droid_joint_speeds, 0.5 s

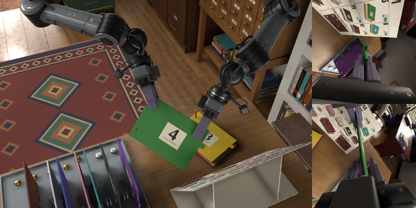R joints 60 38 -76 109 -39 -50 39, 583 -57 334, 71 28 -64, 70 -22 68, 30. L joints 53 30 -57 79 -45 -23 -7, 667 74 284, 52 -48 -71, 71 -21 67, 9. Torso joints 641. Base. Camera 1271 -58 1081, -68 1 -73, 3 100 -2

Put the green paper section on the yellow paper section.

[0.06, 0.14, 0.15, 0.40, -0.52, -0.08, 0.49, 0.68, 0.00, 0.00, 0.00, 0.00, 0.00, 0.00, 0.00, 1.00, -0.001, 0.000, 0.000, 0.000]
